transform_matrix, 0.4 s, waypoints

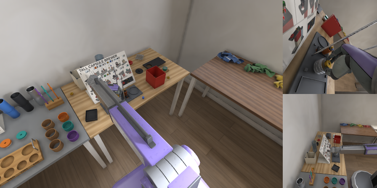R 716 -99 75, -27 -10 -96, -16 -98 15, 20, tips 13 30 121, 24 65 123, 6 65 123, -8 28 68, -17 30 58. Base. Camera 22 129 894, 55 -36 -75, -55 -84 0
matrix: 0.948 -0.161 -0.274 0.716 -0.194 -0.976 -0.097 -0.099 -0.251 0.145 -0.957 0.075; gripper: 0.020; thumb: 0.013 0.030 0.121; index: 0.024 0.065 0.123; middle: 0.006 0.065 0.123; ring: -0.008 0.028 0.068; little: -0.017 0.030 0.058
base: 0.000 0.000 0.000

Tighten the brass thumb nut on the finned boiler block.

matrix: 0.833 -0.463 -0.303 0.718 -0.487 -0.874 -0.002 -0.100 -0.263 0.149 -0.953 0.075; gripper: 0.006; thumb: 0.018 0.041 0.118; index: 0.023 0.059 0.121; middle: 0.006 0.059 0.121; ring: -0.008 0.028 0.064; little: -0.016 0.031 0.058
